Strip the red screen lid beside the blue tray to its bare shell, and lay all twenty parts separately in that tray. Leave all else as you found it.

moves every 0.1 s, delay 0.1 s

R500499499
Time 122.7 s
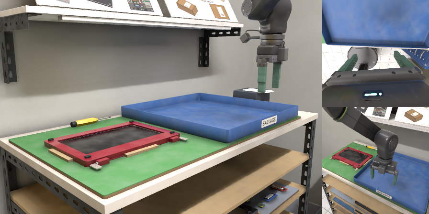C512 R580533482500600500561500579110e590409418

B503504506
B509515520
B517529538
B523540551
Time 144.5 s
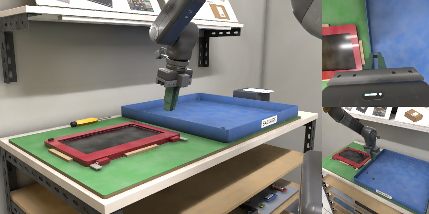C512 R509551486484597516571500570013e540425417

R527524486
R515523490
R505519494
R501512497
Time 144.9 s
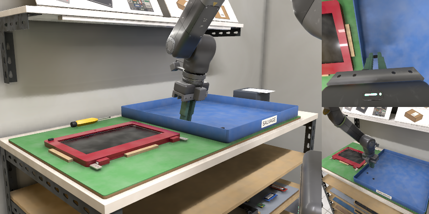C512 R517561482485598516571500570013e540428421

R501504498500500500510
R501500499
hold
R500499499
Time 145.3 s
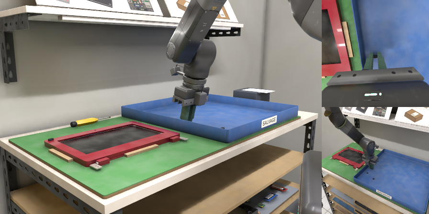C512 R517562482485598515571500570023e540429422

hold
hold
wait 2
R501492500
R500483501
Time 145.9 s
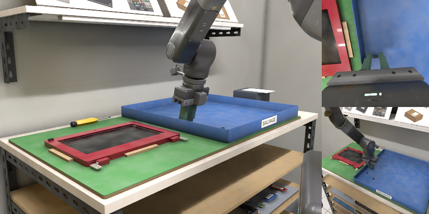C512 R517561482485598515571500570023e540428421

R497477503
R492474503
R484476499
R475480494
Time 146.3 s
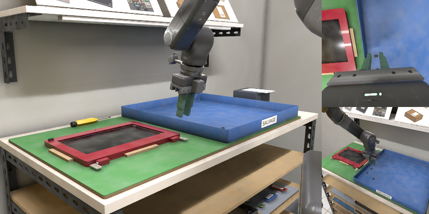C512 R513551483485598516571500570023e542424416

R466486489
R461490486
R457494482
R453497479500500500503
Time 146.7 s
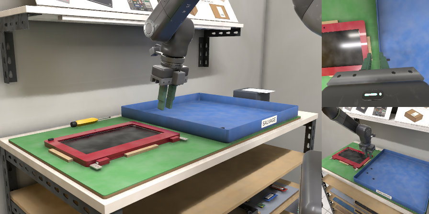C512 R496547478485598516571500570023e535423410

R452500477
R452502477
R453504476
R453505476
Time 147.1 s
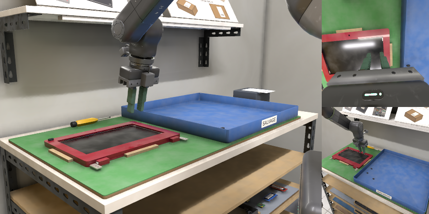C512 R474548468485598515571500570026e524427405

R454506476
R454506476
R454507475
R454508475
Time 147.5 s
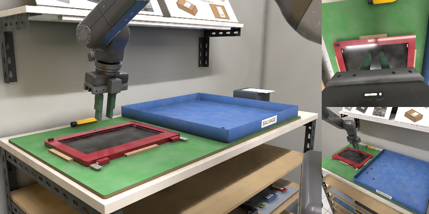C512 R453551457485598515571500570026e512434399

R455508476
R458508477
R463507480
R468507483
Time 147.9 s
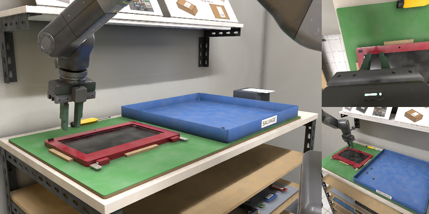C512 R434555447485598515571500570026e502442394

R476506486
R483504490
R492501495
hold
